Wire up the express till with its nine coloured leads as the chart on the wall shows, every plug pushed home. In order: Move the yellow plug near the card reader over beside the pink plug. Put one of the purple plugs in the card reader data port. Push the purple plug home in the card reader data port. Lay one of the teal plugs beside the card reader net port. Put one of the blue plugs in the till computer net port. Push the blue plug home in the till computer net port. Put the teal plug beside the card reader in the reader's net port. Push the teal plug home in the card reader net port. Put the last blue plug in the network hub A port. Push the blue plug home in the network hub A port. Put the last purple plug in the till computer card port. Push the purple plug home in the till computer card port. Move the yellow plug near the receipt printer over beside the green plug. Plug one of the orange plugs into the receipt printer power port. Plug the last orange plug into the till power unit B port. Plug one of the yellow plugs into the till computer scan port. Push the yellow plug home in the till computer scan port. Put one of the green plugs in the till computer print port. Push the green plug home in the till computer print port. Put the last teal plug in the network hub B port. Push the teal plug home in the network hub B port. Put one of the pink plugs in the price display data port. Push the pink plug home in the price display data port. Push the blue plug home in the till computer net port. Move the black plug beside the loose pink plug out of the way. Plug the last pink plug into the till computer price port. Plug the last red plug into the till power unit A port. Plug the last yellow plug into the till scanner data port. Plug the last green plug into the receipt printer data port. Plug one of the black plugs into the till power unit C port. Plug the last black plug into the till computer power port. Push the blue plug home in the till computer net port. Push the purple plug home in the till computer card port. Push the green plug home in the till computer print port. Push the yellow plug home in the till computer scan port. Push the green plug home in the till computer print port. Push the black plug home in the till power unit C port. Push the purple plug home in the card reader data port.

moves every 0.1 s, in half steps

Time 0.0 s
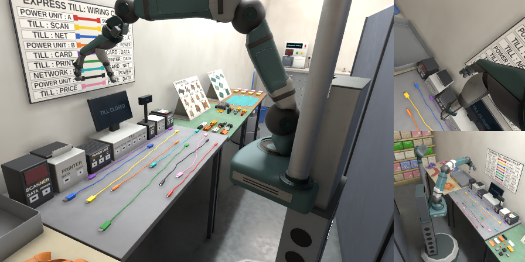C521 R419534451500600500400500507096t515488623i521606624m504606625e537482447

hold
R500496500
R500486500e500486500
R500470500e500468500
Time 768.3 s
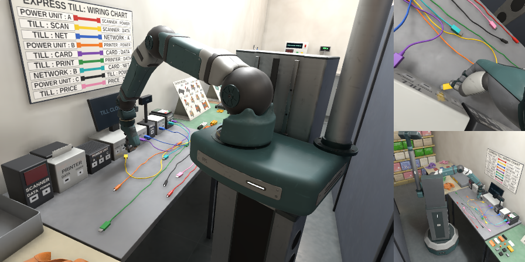C521 R426621502449580531568560459000t532550620i520546619m505537570e475502446

R534470479
R531472482
R527478483
R516488490
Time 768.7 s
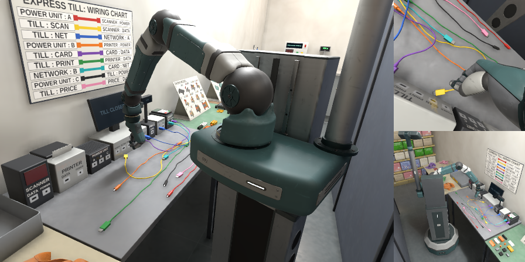C521 R433615498449580531568560459000t532550620i520546619m505537570e478492444

hold
hold
hold
Rt499503499i501500501
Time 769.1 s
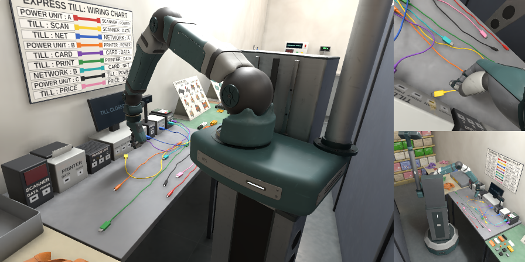C521 R433615498449580531568560458000t532550620i520546619m505537570e479492444

Rt512502497
hold
Rt511502497
Rt508501497
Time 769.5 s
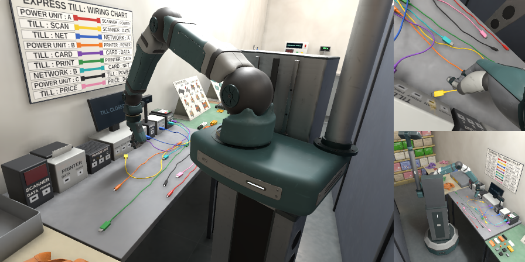C521 R433615498449580531568560458000t544552617i521546620m505537570e479492444

Rt508501497
Rt508501497
Rt506501498
hold
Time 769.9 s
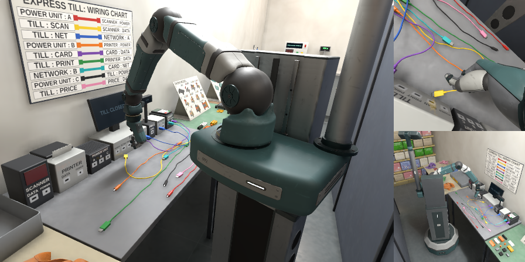C521 R433615498449580531568560458000t553553613i521546620m505537570e479492444

hold
R517496485500492500500
R533494469500480500500
R544492460500468500500
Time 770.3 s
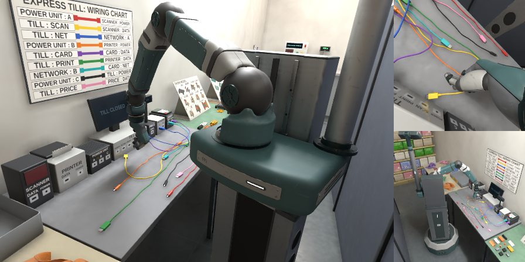C521 R438614493446580526572560465000t554553613i521546620m505537570e480488443

R545492458500456500500
R533494469500448500500
R520498483500442500500
R509500494500432500500
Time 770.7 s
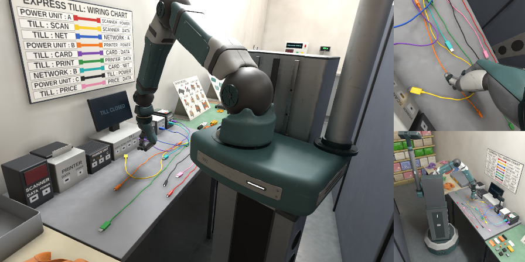C521 R444613487440580503580560497000t554553613i521546620m505537570e484482442

R502500500500424500500
R499500502500416500500
R496500501500412500500
R494500500500410500500
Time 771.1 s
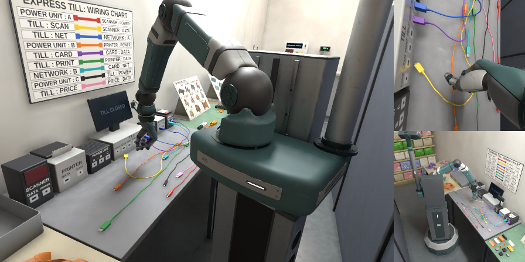C521 R444613486447580471570560539000t554553613i521546620m505537570e485483444

R494500500500410500500
R493500498500408500500
R493500496500408500500
R491500496500408500500
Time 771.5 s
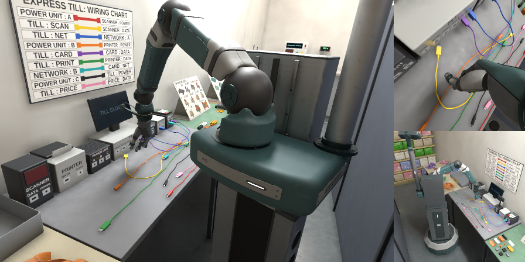C521 R443613484482580443524560576000t554553613i521546620m505537570e484486445

R490498494500410500500
R490500492500410500500
R492500492500410500500
R491500490500408500500
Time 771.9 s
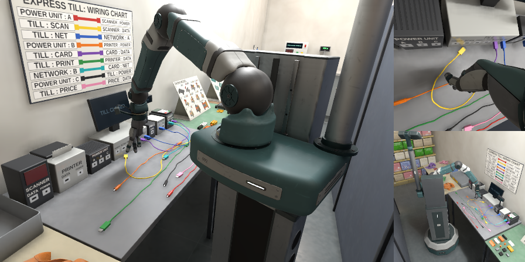C521 R443613483517580442478560576000t554553613i521546620m505537570e482489445

R491500488500408500500
R493500487500410500500
R495500487500410500500
R496500484500410500500
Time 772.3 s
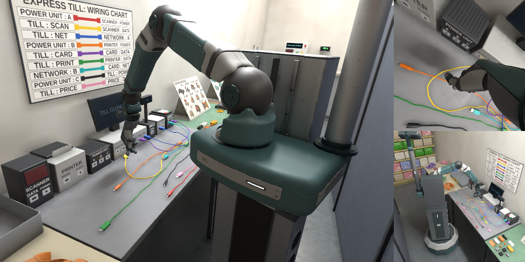C521 R442613481552580470431560540000t554553613i521546620m505537570e478490443

R498500484500410500500
R498498484500408500500
R498500484500408500500
R500500485500410500500
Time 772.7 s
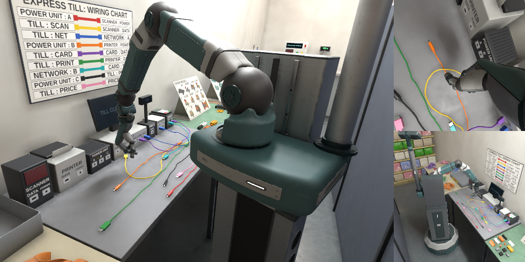C521 R442613479559580509421560488000t554553613i521546620m505537570e476489440

R502500485500410500500
R504500484500410500500
R504500484500410500500
R506502484500410500500
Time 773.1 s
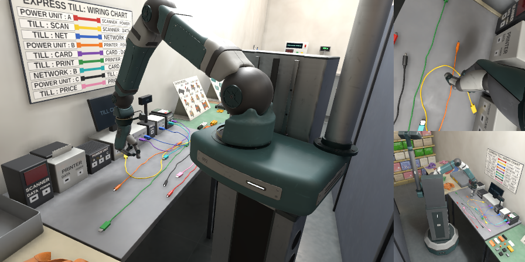C521 R442613477544580541441560446000t554553613i521546620m505537570e475486436

R510504483500414500500
R515510478500418498500
R518516473500422498500
R519520468500426500500
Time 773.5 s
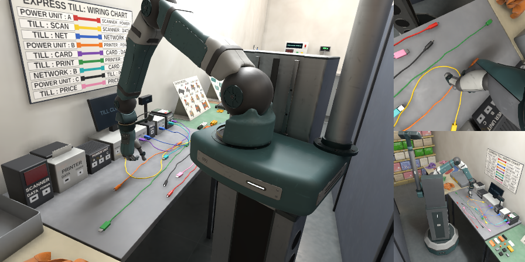C521 R444616473513580559483560422000t554553613i521546620m505537570e475482434

R521520468500430500500
R518516475500442500500
R512512483500458500500
R506506490500478500500
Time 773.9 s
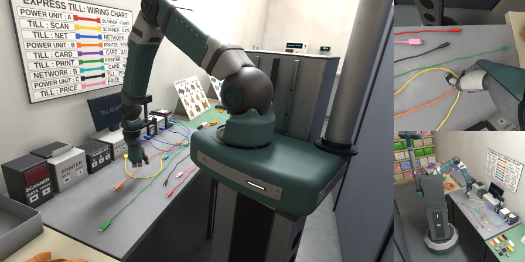C521 R447619467485580559519560423000t554553613i521546620m505537570e475481432

hold
hold
R500500500500500498500
hold
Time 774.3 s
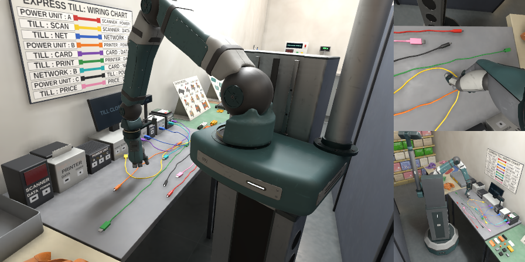C521 R447619467485580558520560423000t554553613i521546620m505537570e475481432

R500500500500500500500
Rt494499502i500507505
Rt500499500
Rt501500499i500507504
Rt503500499
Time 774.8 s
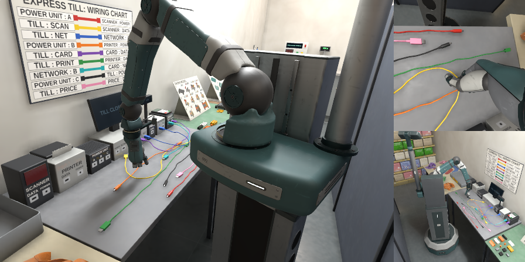C521 R447619467485580558520560423000t552553614i521553625m505537570e475481432

hold
hold
hold
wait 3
R500520500
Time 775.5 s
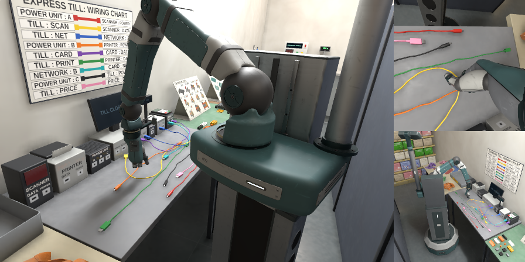C521 R447619467485580558520560423000t553553613i521554625m505537570e475481432

R502540500
R500544502
R500538502
R502530500
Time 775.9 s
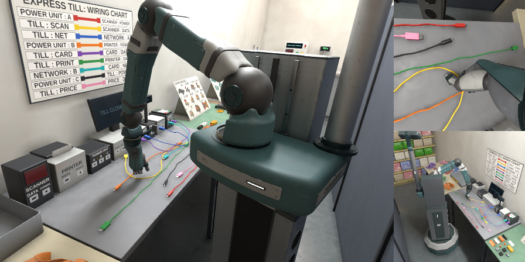C521 R447628468485580558520560423000t553553613i521554625m505537570e472488435

R501520496
R499510488
R500504477
R500500469
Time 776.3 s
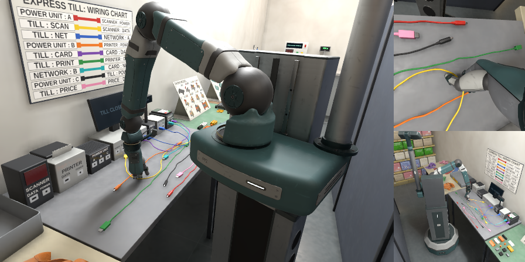C521 R447631466485580558520560423000t553553613i521554625m505537570e471490435

R500500465
R500500465
R498500466
R500500467
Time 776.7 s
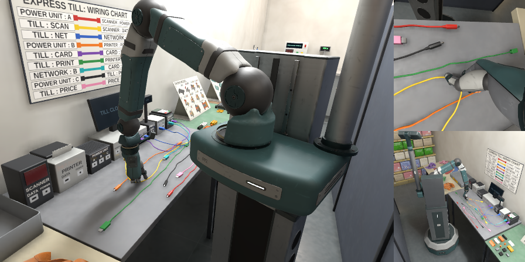C521 R447631458485580558520560423000t553553613i521554625m505537570e469488431

R500500467
R501498471
R499492480
R500478490
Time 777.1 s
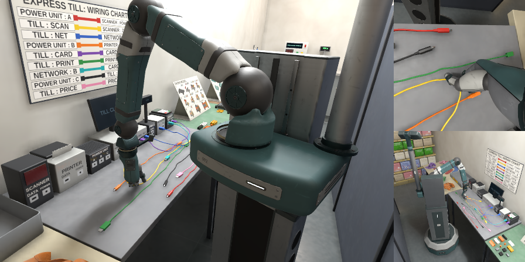C521 R446630452485580558520560423000t553553613i521554625m505537570e467487427

R500464498
R500458500
R502460500
R500474500
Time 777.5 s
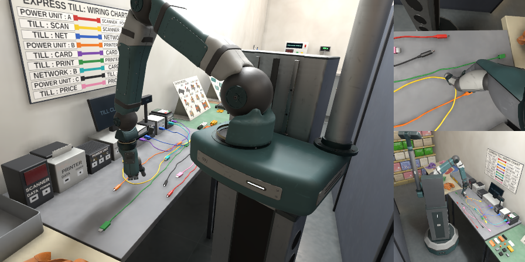C521 R446622451485580558520560423000t553553613i521554625m505537570e470480425

hold
hold
hold
R489488513
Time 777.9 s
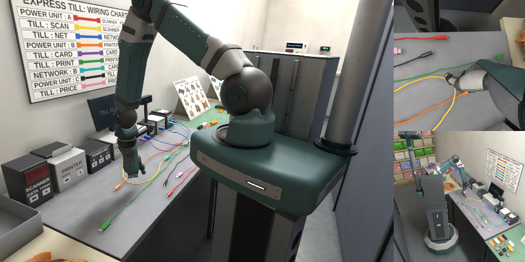C521 R446621451485580558520560423000t553553613i521554625m505537570e471479425

R476476529
R466470546500502500500
R459470558500504500500
R454478565500506500500
